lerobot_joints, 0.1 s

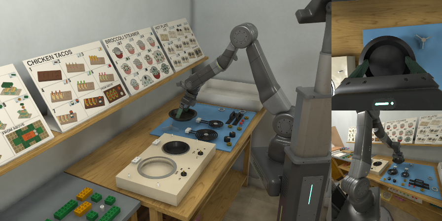R joints -57 38 89 2 29 -4, 427 449 120, 21 35 -91, 86 -50 1, 106. Torso joints 454. Base. Camera -1192 588 830, 92 -3 -39, -4 -100 -3
{"j1.pos": -56.8, "j2.pos": 38.2, "j3.pos": 88.7, "j4.pos": 1.9, "j5.pos": 29.0, "j6.pos": -4.4, "grip.pos": 96, "t1.pos": 453.6, "forward.pos": 0.0, "left.pos": 0.0, "turn_left.pos": 0.0}

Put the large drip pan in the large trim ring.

{"j1.pos": -64.1, "j2.pos": 35.8, "j3.pos": 92.7, "j4.pos": -4.0, "j5.pos": 27.5, "j6.pos": 7.4, "grip.pos": 100, "t1.pos": 453.6, "forward.pos": 0.0, "left.pos": 0.0, "turn_left.pos": 0.0}
